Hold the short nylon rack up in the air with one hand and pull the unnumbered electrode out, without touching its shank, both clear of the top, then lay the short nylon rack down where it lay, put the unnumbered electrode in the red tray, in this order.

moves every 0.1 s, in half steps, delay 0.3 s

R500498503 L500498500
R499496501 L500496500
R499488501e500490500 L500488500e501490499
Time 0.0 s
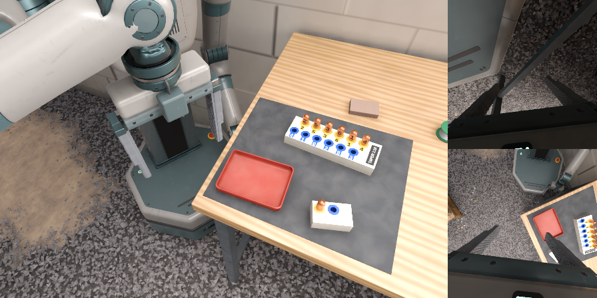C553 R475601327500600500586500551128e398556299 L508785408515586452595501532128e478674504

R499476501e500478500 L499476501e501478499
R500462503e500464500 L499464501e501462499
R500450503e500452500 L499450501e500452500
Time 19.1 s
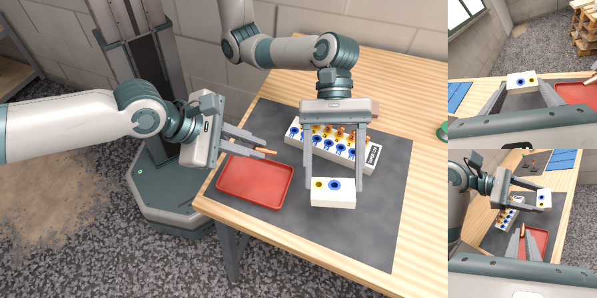C553 R510620340570569519487538409014e386552302 L545630320493558419403516520080e504623439

R487542504464472482500 L501568501
R487540504467472482500 L500548503
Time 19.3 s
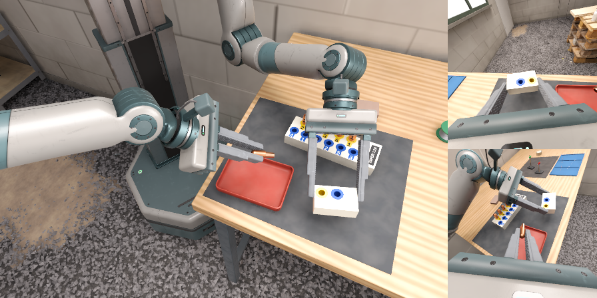C553 R509624340572568518496529405014e384554302 L546636318489558419402505517080e504622437

R490532504472476485500 L500528503
R491524503479482490500
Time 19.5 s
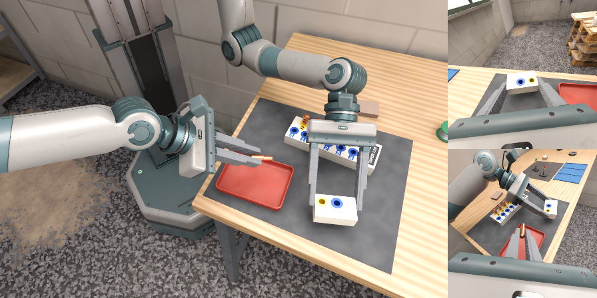C553 R508627340573566517505520402014e382556303 L547643317487557419401500516080e504623437

R494514503
hold
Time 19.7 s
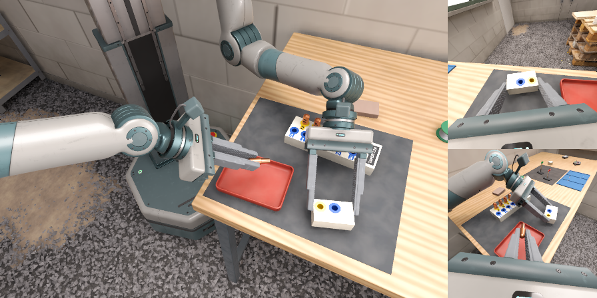C553 R507630340575564517513510401014e381558304 L547648317488557419401500515080e503623438

hold
hold
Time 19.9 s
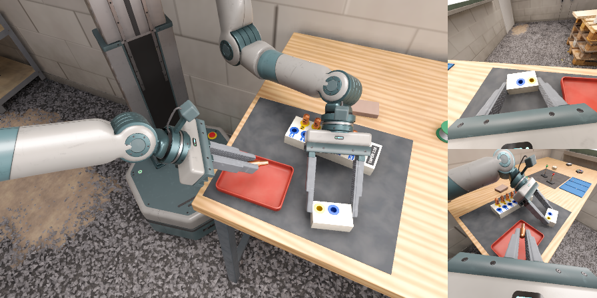C553 R507633340577562517519503402014e380560305 L547649317488557419401500515080e503623438

hold
L500500503500500500528
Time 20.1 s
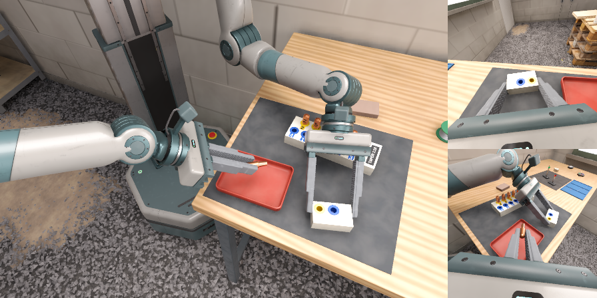C553 R506634340577562517521500402014e380560305 L547649317488557419401500515080e503623438

hold
hold
hold
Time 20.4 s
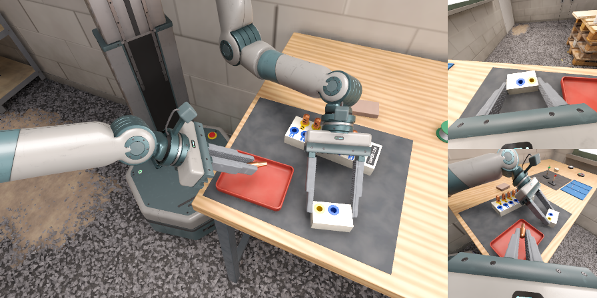C553 R506634340577562517521500402014e380560305 L547650317488557419401500515080e503623438

R503508503e501516507 L501488510
R510526504e504536516 L502472526
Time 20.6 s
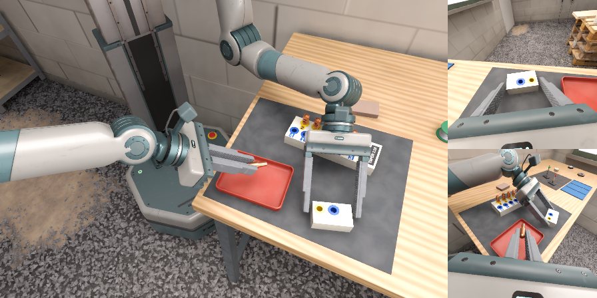C553 R506634340577562517521500402014e380560305 L547650317487557419401500515108e503623438

R514548506499500499500 L506448544
R521568508 L510424560
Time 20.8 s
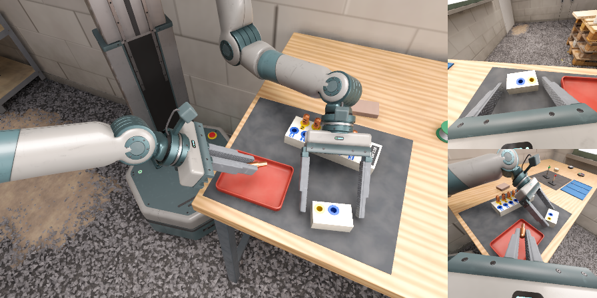C553 R506634340577562517521500402014e380560305 L547650317487557419401500515108e503623438

R520572509 L511414564
R515566507e519554526 L508422555
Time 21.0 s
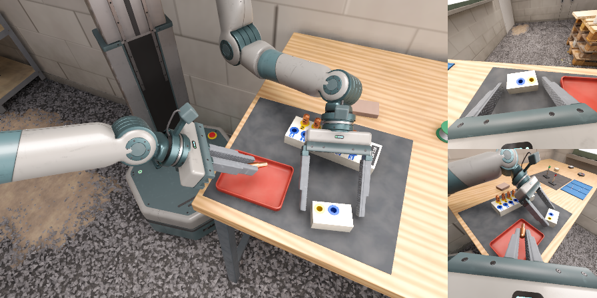C553 R507635340577562517521500402014e380562306 L547649318488557419401500515108e503623439

R510548504e509542521 L505444540
L502468523
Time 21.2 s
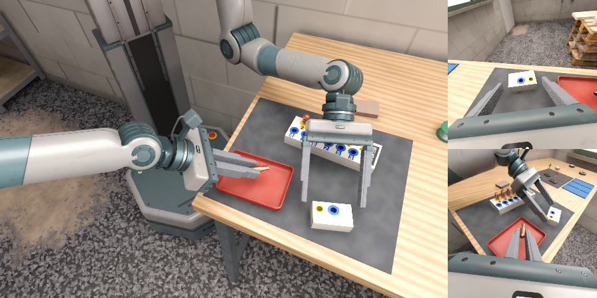C553 R508640340577561517522500402014e381566308 L548644322488557419401500515108e503624441

hold
R499502501
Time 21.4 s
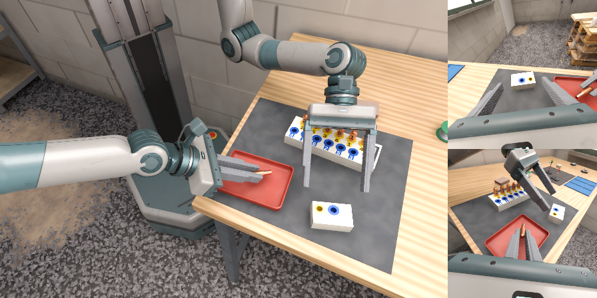C553 R510646341577561517522500402014e382571310 L549637327488557419401500515108e504624443

L499496501
hold
